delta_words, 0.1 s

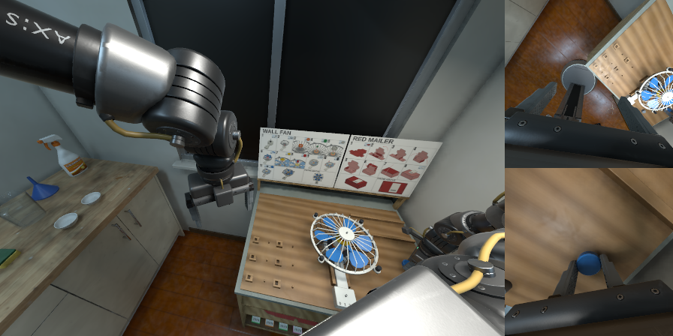R 654 754 292, 0 100 0, 82 0 57, 40. L -67 334 245, 0 100 0, 93 0 37, 110. Base. Head -22 39. Camera 1636, 0 63 78, 100 0 0

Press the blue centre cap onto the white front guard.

R left 6 up 41 away 1 close 39 L near 1 tipaway 0 B500500500
